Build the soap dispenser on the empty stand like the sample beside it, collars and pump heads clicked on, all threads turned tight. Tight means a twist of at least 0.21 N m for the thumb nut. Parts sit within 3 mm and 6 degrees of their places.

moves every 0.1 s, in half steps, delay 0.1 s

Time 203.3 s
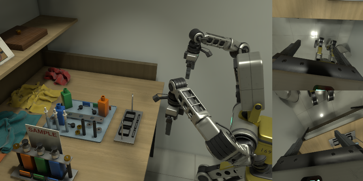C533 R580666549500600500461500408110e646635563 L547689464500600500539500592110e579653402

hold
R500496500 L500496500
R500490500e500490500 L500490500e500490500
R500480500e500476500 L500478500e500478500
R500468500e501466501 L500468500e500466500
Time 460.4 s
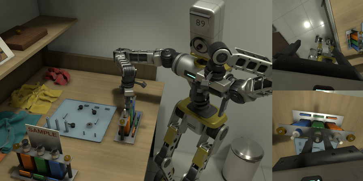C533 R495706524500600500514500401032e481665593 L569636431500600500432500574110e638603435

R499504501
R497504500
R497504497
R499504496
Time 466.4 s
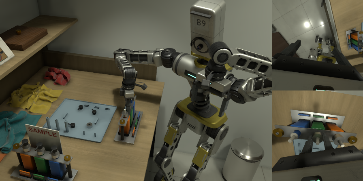C533 R495710524499600500514500401033e482666594 L570637431500600500432500574110e638603435

hold
hold
R500508500
R500496500501500499504
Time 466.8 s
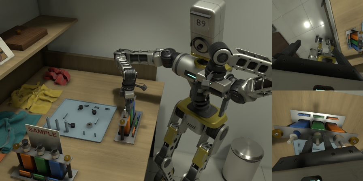C533 R495711524499600500515500401032e482666594 L570637431500600500432500574110e638603435

R500494500
hold
hold
hold
hold
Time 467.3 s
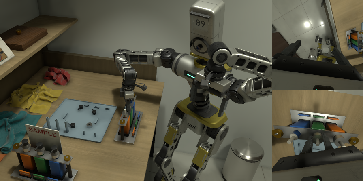C533 R495711524499600500515500401032e482666593 L569636431500600500432500574110e638603435

hold
R500500500500500500500
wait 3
R500500500500500500512
hold
hold
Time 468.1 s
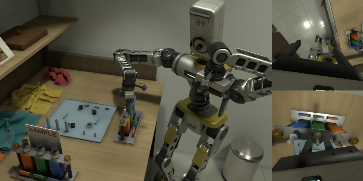C533 R495710524499600500514500401044e482666594 L569637431500600500432500574110e638603435

hold
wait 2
R501484501
R499464501501500499500
R492450500500508497500
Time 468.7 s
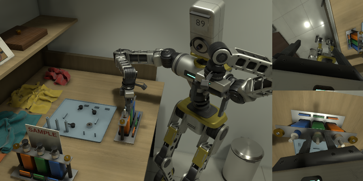C533 R495707524499600500514500401044e481665593 L569637431500600500432500574110e638603435

R482448499500520497500
R462458499500538494500
R442478496500556492500
R422514493500576489500
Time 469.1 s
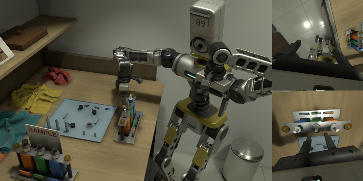C533 R487698523504600500487500401044e481662593 L569637431500600500432500574110e638603435

R409548492497590489500
R404572492494596489500
R400582491491598492500
R397586491490598493500
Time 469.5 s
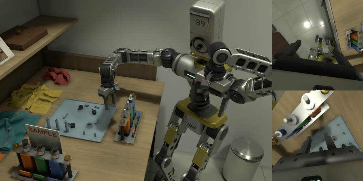C533 R466711521510599490425501434044e482667595 L569636431500600500432500574110e638603435

R400586491489596494500
R408582491490586499500
R421574492492574500500
R441560495493556501500
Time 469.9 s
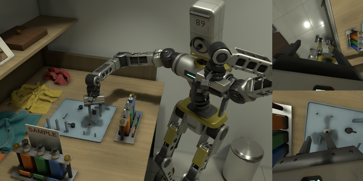C533 R446729519503598479400502493044e483672592 L569637431500600500432500574110e638603435

R459544496494538503500
R479526499497520503500
R493514499
R499506499
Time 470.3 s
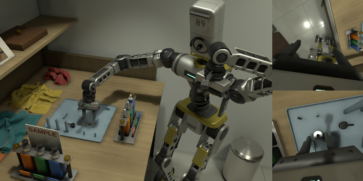C533 R441735519498597476401501511044e483675591 L569637431500600500432500574110e638603435

hold
hold
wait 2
R501514499
R501528499499502501500
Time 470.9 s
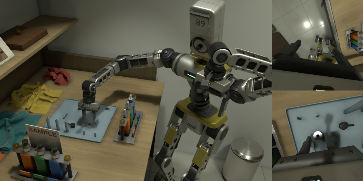C533 R441736519498597476401501511044e483675591 L569637431500600500432500574110e638603435

R500532500
R500526500
R501514499
hold
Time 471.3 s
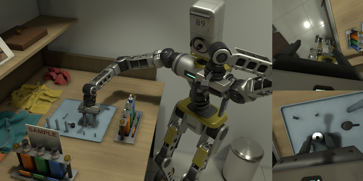C533 R441742519497597476401500512044e483677590 L569637431500600500432500574110e638603435

R500500500
R500500500500500500481
hold
R500500500
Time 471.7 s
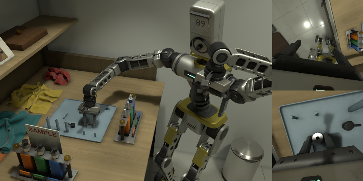C533 R441742519497597476401500512033e483677590 L569637431500600500432500574110e638603435

hold
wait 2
R501488501500498500500
R506474503500494500500
R517456506500484500500
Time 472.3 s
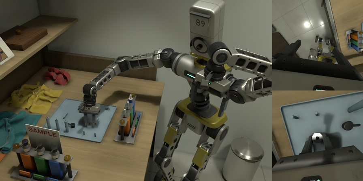C533 R442739519498597476400500510033e483676591 L569637431500600500432500574110e638603435

R530442513500470500500
R550428521500452500500
R569422526500434500500
R585422533499420499500
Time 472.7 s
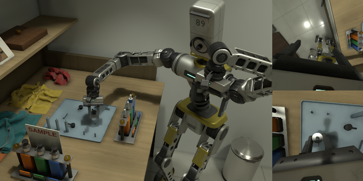C533 R452725523505597476403499475033e484670599 L569637431500600500432500574110e638603435

R594424539500410497500
R596426542501406499500
R596428542501404499500
R596428542501406499500
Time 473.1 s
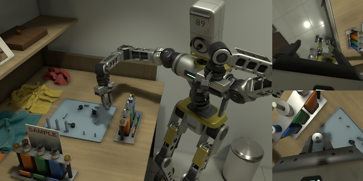C533 R475706533520597487449499414033e487663607 L569637431500600500432500574110e638603435

R594430542501408499500e506472517
R582440539501418499500
R567456532501432499500
R548472522500450497500
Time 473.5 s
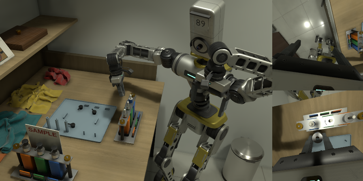C533 R490695540523597499499500400033e488659610 L569637431500600500432500574110e638603435

R531486514500466497500
R516496507501482499500
R506504503
R501504499500500500500
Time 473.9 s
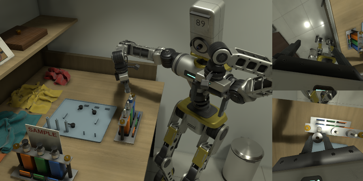C533 R495694542524597504515500401033e488659610 L569637431500600500432500574110e638603435

hold
R500500500
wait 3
R501502499
R504504499
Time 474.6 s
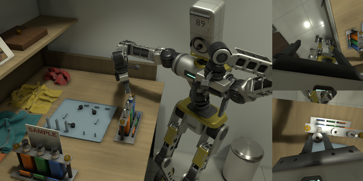C533 R495694542524597503515500401033e488659610 L569637431500600500432500574110e638603435

R507506499
R508508497
R508508497
R508508497
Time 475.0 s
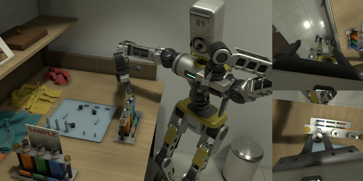C533 R497696542524597503515500401033e488659610 L569637431500600500432500574110e638603435

R508506497
R510506499
R510508499
R507508499
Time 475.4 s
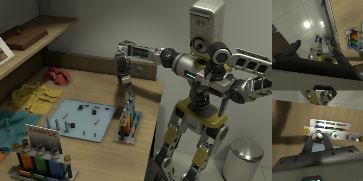C533 R499697541524597503515500401033e488659610 L569637431500600500432500574110e638603435

R504508499
R501510499
R500512500
R500512500
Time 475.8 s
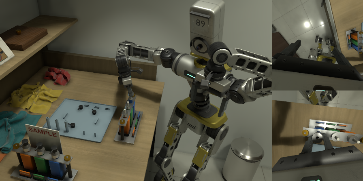C533 R499700541524597503515500401033e488660610 L569637431500600500432500574110e638603435

R500512500
R500512500
R500510500
R500510500
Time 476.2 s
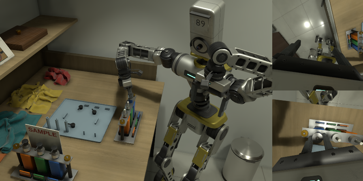C533 R499702541524597503515500401033e489660610 L569637431500600500432500574110e638603435

R500510500
R500512500
R499512499
R499512499
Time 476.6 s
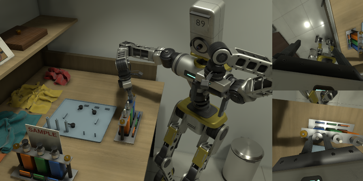C533 R499705541524597503515500401033e489661610 L569637431500600500432500574110e638603435

R500510500
R501510501
R500512500
R500508500
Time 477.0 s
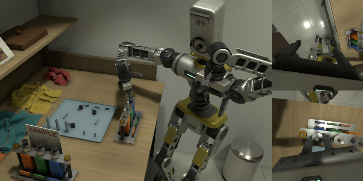C533 R499707541524597504515500401033e489661611 L569637431500600500432500574110e638603435

hold
R500500500
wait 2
R500504500
R500508500
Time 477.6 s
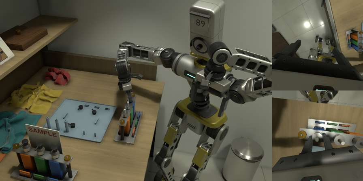C533 R499708541524597503515500401033e489661611 L569637431500600500432500574110e638603435

R500514500
R500520500
R500526500
R500530500
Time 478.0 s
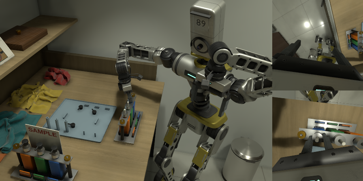C533 R499709541524597503515500401034e489661611 L570636431500600500432500574110e638603435

R500530500
hold
hold
R501510501
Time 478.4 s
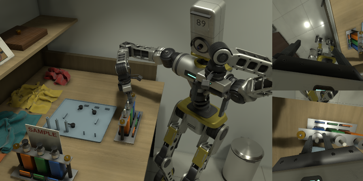C533 R499710541524597503515500401033e489662611 L570637431500600500432500574110e638603435

R501496501
R501494501
hold
hold
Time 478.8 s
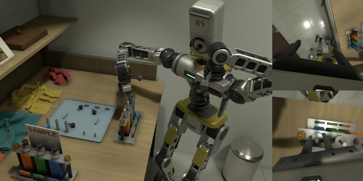C533 R499710541524597503515500401033e489662611 L569637431500600500432500574110e638603435

hold
hold
R500500500500500500500
hold
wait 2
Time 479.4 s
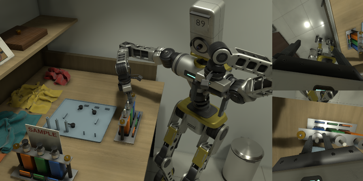C533 R499710541524597503515500401033e489661611 L569637431500600500432500574110e638603435

R501500501500500500511
hold
R500500500
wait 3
R500484500
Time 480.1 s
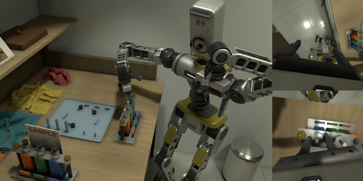C533 R499710541524597503515500401044e489661611 L569637431500600500432500574110e638603435

R500464500
R497442500500504500500
R489430503501510501500
R472434506500522503500
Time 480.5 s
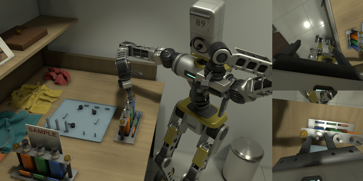C533 R498698541523597502511500401044e489660610 L569637431500600500432500574110e638603435

R453450510500536503500
R428484516500554506500
R408520519503568508497
R397546525504578510500
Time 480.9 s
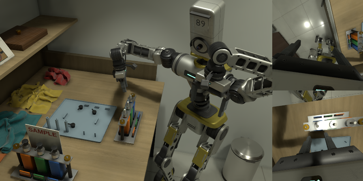C533 R486693544520598495480500402043e492657615 L569637431500600500432500574110e638603435

R390562526504582510500
R388568528506584508500
R388570528509584508500
R388572528509584508500
